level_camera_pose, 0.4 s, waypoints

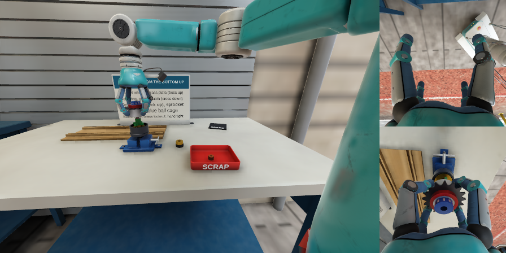R -172 83 410, 0 100 0, -63 0 -78, 49, tips 0 -30 123, 31 0 123, 0 32 123, -30 0 123. L -456 84 4, 0 100 0, 70 0 72, 126, tips 0 73 123, 73 0 123, 0 -73 123, -73 0 123. Base. Head -46 18. Camera 215, 0 32 95, 100 0 0
R457521353500600500437500422049t500500500i500500500m500500500r500500500 L386521251500600500570500572126t500500500i500500500m500500500r500500500 B500500500 E500500

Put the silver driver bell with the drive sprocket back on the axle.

R457522353500600500437499423034t500510497i482504493m501479492r516504494 B500500499
